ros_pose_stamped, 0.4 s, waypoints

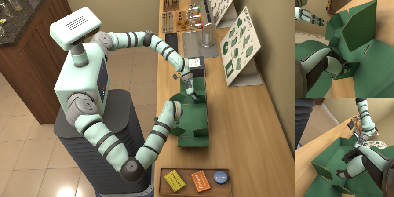R 429 -104 125, 9 0 -100, 11 99 1, 32, tips 13 18 104, 18 62 105, 4 63 105. L 531 92 46, 46 -4 -89, 8 100 0, 0, tips 12 -33 104, 18 -42 106, 3 -43 104. Base. Camera 490 -917 1116, -15 69 -71, 98 4 -18
right_pose: {position: {x: 0.4289, y: -0.1042, z: 0.1252}, orientation: {x: 0.054, y: 0.998, z: 0.003, w: 0.043}}
right_gripper: {position: 0.0325}
right_thumb: {thumb_x: 0.0132, thumb_y: 0.0179, thumb_z: 0.1038}
right_index: {index_x: 0.0178, index_y: 0.0624, index_z: 0.1049}
right_middle: {middle_x: 0.0037, middle_y: 0.0634, middle_z: 0.1048}
left_pose: {position: {x: 0.5307, y: 0.0922, z: 0.0458}, orientation: {x: 0.037, y: 0.970, z: -0.010, w: 0.238}}
left_gripper: {position: 0.0000}
left_thumb: {thumb_x: 0.0117, thumb_y: -0.0334, thumb_z: 0.1039}
left_index: {index_x: 0.0177, index_y: -0.0424, index_z: 0.1056}
left_middle: {middle_x: 0.0031, middle_y: -0.0432, middle_z: 0.1041}
base: {forward: 0.0000, left: 0.0000, turn_left: 0.000}

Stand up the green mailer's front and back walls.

right_pose: {position: {x: 0.4137, y: -0.1248, z: 0.1252}, orientation: {x: 0.032, y: 0.998, z: -0.001, w: 0.049}}
right_gripper: {position: 0.0361}
right_thumb: {thumb_x: 0.0124, thumb_y: 0.0146, thumb_z: 0.1046}
right_index: {index_x: 0.0178, index_y: 0.0632, index_z: 0.1059}
right_middle: {middle_x: 0.0037, middle_y: 0.0637, middle_z: 0.1057}
left_pose: {position: {x: 0.5309, y: 0.0909, z: 0.0418}, orientation: {x: 0.038, y: 0.971, z: -0.011, w: 0.237}}
left_thumb: {thumb_x: 0.0187, thumb_y: -0.0642, thumb_z: 0.0860}
left_index: {index_x: 0.0147, index_y: -0.0181, index_z: 0.0915}
left_middle: {middle_x: 0.0044, middle_y: -0.0367, middle_z: 0.1011}
base: {forward: 0.0002, left: -0.0005, turn_left: 0.000}
